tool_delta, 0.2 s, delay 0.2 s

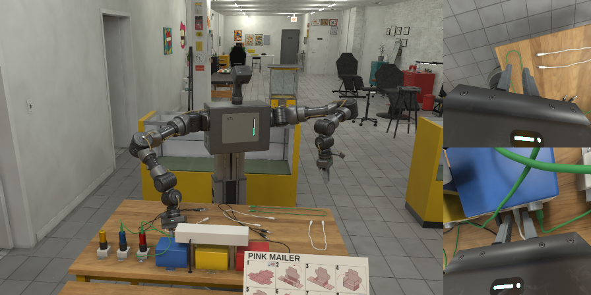R -200 905 1453, 14 90 -42, -98 19 9, 23. L 558 739 1808, 12 99 -7, -52 0 -86, 23. Base. Camera 943, 0 30 96, 100 0 0

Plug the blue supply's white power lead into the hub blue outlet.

R494497480500500499500 L500500500 B500500500
